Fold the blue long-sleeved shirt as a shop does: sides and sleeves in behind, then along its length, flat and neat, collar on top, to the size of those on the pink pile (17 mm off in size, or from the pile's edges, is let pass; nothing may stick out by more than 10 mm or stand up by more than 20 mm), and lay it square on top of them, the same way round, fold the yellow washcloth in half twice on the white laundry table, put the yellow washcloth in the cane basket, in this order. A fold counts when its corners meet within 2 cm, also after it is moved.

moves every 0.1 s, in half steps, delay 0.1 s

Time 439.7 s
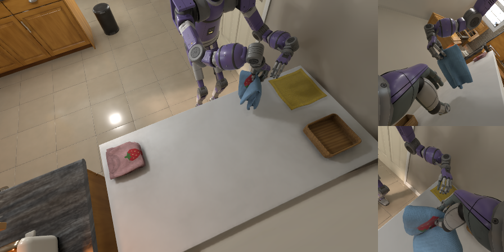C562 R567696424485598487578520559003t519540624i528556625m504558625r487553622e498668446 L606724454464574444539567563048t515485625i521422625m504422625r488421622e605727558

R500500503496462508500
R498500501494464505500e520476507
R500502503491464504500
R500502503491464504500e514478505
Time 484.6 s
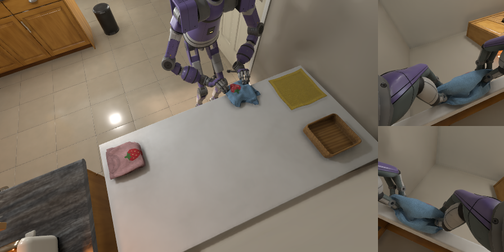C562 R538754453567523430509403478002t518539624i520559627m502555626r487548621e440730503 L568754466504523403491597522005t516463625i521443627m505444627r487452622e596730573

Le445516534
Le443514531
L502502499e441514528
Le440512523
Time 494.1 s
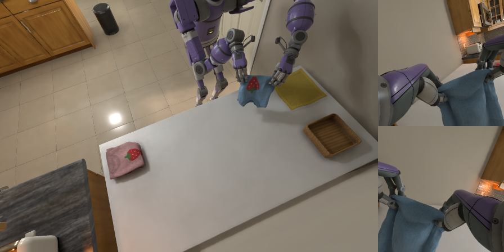C562 R552688418525585454481457412003t517539624i521558627m503554625r487548621e500718473 L584688410458585468519542589004t516465625i521445627m505446626r487453622e619631514

hold
hold
hold
hold
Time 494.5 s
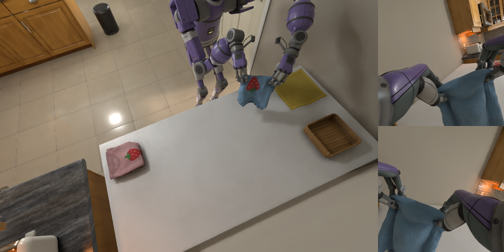C562 R552688418525585454481457412003t517539624i521558627m503554625r487548621e499718473 L584688410458585468519542589004t516465625i521445627m505446626r487453622e619631514

hold
hold
hold
hold
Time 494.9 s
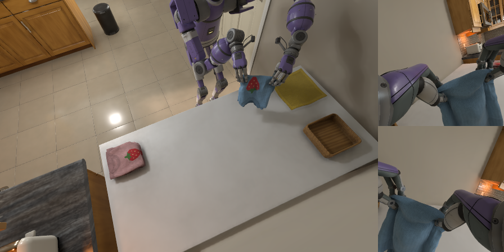C562 R552688418525585454481457412003t517539624i521558627m503554625r487548621e499718473 L584688410458585468519542589004t516465625i521445627m505446626r487453622e619631514

hold
hold
hold
hold
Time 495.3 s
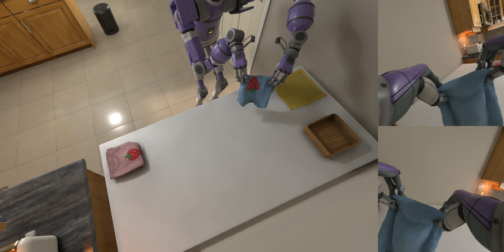C562 R552688418525585454481457412002t517539624i521558627m503554625r487548621e499718473 L584688410458585468519542589004t516465625i521445627m505446626r487453622e619631514

hold
hold
hold
hold
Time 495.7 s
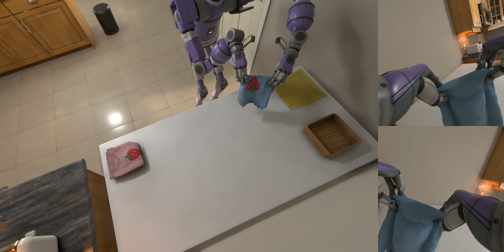C562 R552688418525585454481457412002t517539624i521558627m503554625r487548621e499718473 L584688410458585468519542589004t516465625i521445627m505446626r487453622e619631514

hold
hold
hold
hold
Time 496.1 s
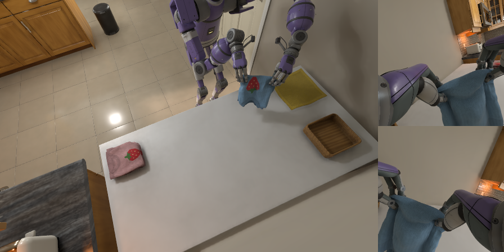C562 R552688418525585454481457412002t517539624i521558627m503554625r487548621e500718473 L584688410458585468519542589004t516465625i521445627m505446626r487453622e619631514

hold
hold
hold
hold
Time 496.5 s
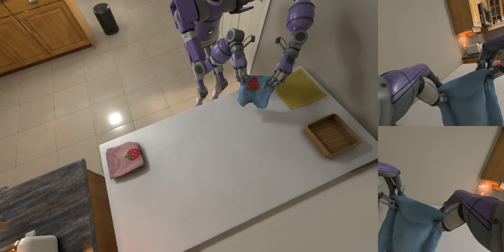C562 R552688418525585454481457412002t518539624i521558627m503554625r487548621e500718473 L584688410458585468519542589004t516465625i521445627m505446626r487453622e619631514

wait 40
R500500500
hold
hold
hold
hold
hold
hold
hold
hold
hold
hold
hold
hold
hold
hold
hold
hold
hold
hold
hold
hold
R500490500e515498516 L500490500e500494503
R500472500e540490545 L500472500e499478506
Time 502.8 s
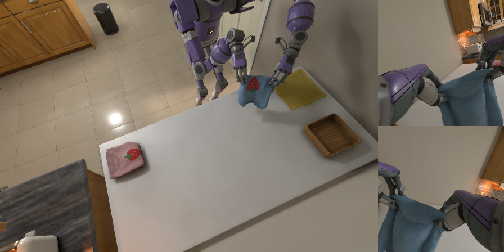C562 R552688417525585454481457412002t518539624i521558627m503554625r487548621e501718474 L584688410458585468519542589004t516465625i521445627m505446626r487453622e619631514

R501456502e552474566 L501452502499500498500e495462506
R500450503497502500500e552462571 L500448503e492458506
R498456501e545458572 L498456501e492462503
R500478500501500502500e536462571 L499480498e493476498
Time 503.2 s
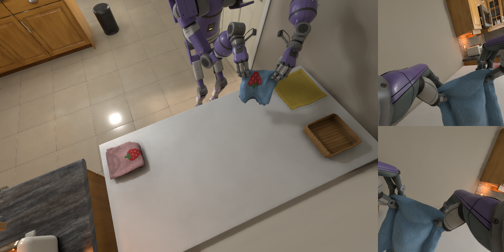C562 R552677418525584453481457412002t518539624i521558627m503554625r487548621e512710488 L584677411459585468519543588004t516465625i521445627m505446626r487453622e617622516

R502498499e534478562 L500500497501500502500
R502508499e523494537 L502510499
hold
R499494498500502500500
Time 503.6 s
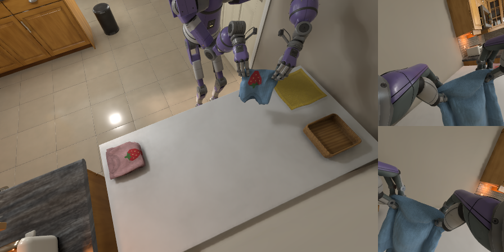C562 R552678418525585454481457411002t518539624i521558627m503554625r487548621e516708497 L585678410458585468519542589004t516465625i521445627m505446626r487453622e617622515

hold
R500498500
hold
hold
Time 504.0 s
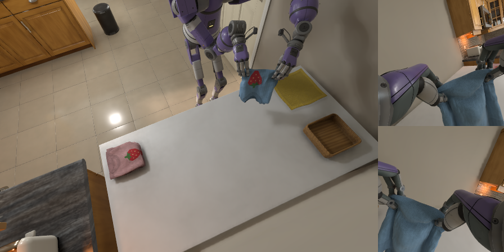C562 R552677417524585454481458411002t518539624i521558627m503554625r487548621e517707497 L584677410458585468519543588004t516465625i521445627m505446626r487453622e617622515

hold
Re486502485
Re473504471
Re470504467
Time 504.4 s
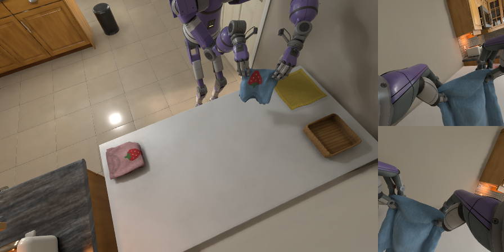C562 R552677418524585454481457412002t518539624i521558627m503554625r487548621e514708494 L584677410458585468519543588004t516465625i521445627m505446626r487453622e617622515

hold
hold
hold
hold
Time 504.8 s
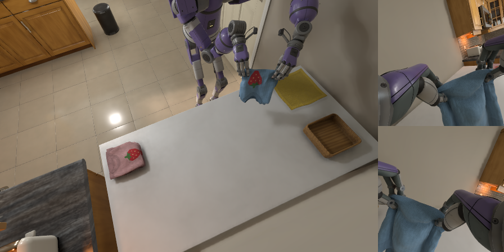C562 R552677417524585454481458412002t518539624i521558627m503554625r487548621e512708491 L584677410458585468519543588004t516465625i521445627m505446626r487453622e617622515

hold
B501499499
B505497494
B511494485
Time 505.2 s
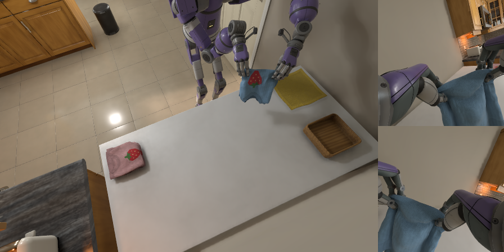C562 R550677416524585453480457412002t518539624i521558627m503554625r487548621e511708490 L583677409458585468520543588004t516465625i521445627m505446626r487453622e617622513

L498502497503500500500 B517490474
B524485464
B530481456
B535478449
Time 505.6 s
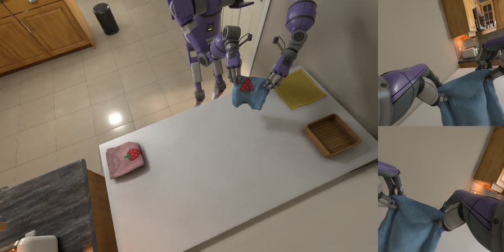C562 R535677402519585451471458414002t517539624i521558627m503554625r487548621e503708479 L566677391455585473528542586004t516465625i521445627m505446626r487453622e610622491

B540474441
B544471435
B547469430
B550467424
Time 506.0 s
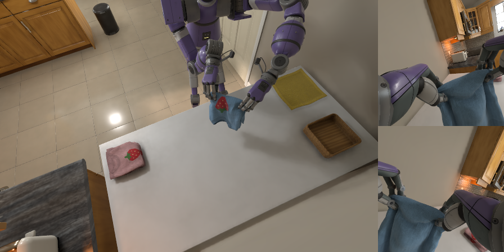C562 R500677378510585449455458421002t517539624i521558627m503554625r487548621e484708460 L529677362451585483545542579004t517465625i521445627m505446626r487453622e591622451

B552465421
B552464421
L498498501 B553464421
B552465422
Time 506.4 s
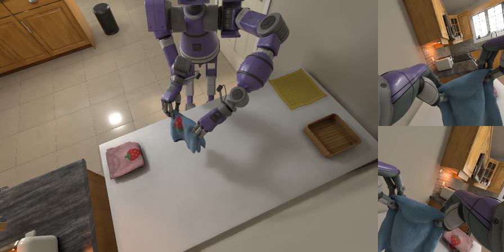C562 R451677358497585448438458434002t517539624i521558627m503554625r487548621e456708442 L475677335448585495562542566004t517465625i521445627m505447625r487453622e557622408

B552465422
B549467426
B546470431
L501498504498500501500 B542472436
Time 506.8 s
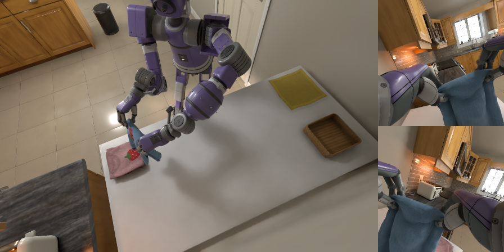C562 R402678351485585450424458450002t517539624i521558627m503554626r487548621e426708432 L420678323449585507576541550004t518465625i521445627m505447625r487453622e517621375

Lm500512494 B539474441
L501500502 B534478449
B529482457
B523486466
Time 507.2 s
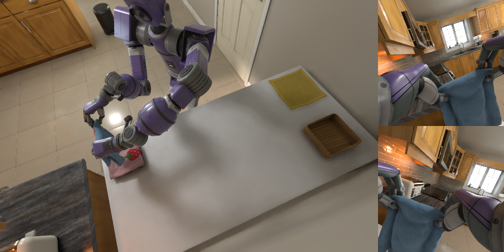C562 R364677353477585453417458464002t516539624i521558627m503554626r487548621e404708429 L377678323450585516583542536003t518465625i521445627m504448625r487453622e485622359

B517490474
B511494484
hold
hold
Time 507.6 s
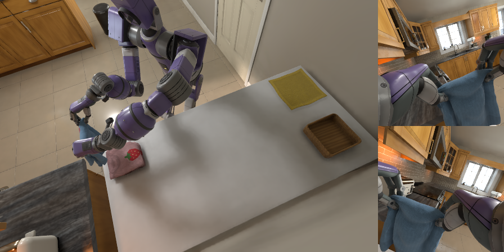C562 R356677355475585454415458467002t516539624i521558627m503554626r487548621e396708429 L368677324451585518585542533003t518465625i521445627m504448625r487453622e473622354

hold
hold
hold
hold
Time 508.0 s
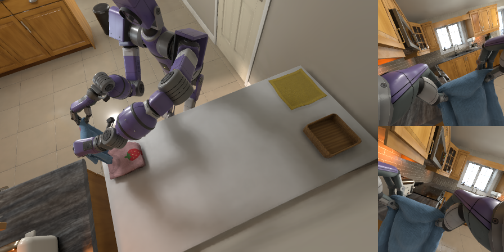C562 R357677355475585454415458467002t516539624i521558627m503554626r487548621e397708429 L369677324451585518584542533003t518465625i521445627m504448625r487453622e474622354

hold
hold
hold
hold
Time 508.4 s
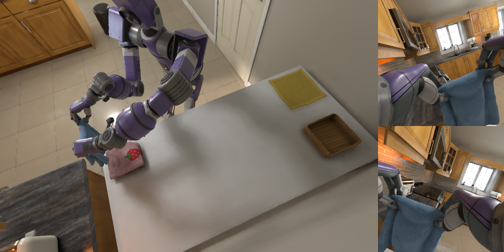C562 R357677355475585454415458467002t516539624i521558627m503554626r487548621e396708429 L368677324450585518584542533003t518465625i521445627m504448625r487453622e474622354

hold
hold
hold
hold
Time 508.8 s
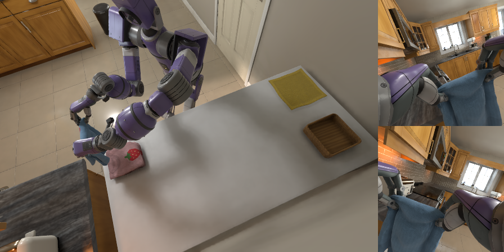C562 R357677355475585454415458468002t516539624i521558627m503554626r487548621e396708429 L368677324450585518584542533003t518465625i521445627m504448625r487453622e474622354

hold
hold
hold
hold
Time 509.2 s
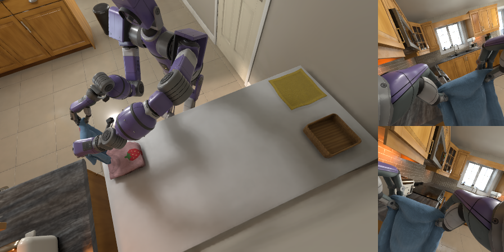C562 R357677355475585454415458468002t516539624i521558627m503554626r487548621e396708429 L368677324450585518584542533003t518465625i521445627m504448625r487453622e474622354

hold
hold
hold
hold
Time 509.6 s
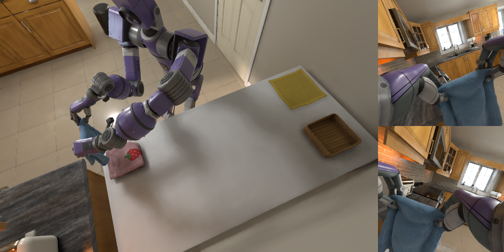C562 R357677355475585454415458468002t516539624i521558627m503554626r487548621e396708429 L368677324450585518584542533003t518465625i521445627m504448625r487453622e474622354

hold
hold
hold
hold
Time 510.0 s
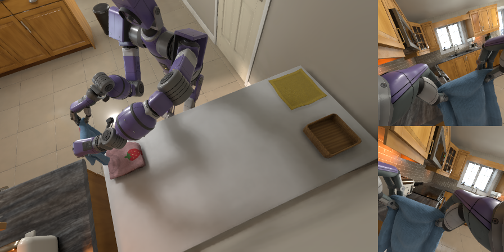C562 R357677355475585454415458468002t516539624i521558627m503554626r487548621e396708429 L368677324450585518584542533003t518465625i521445627m504448625r487453622e474622354

hold
hold
hold
hold
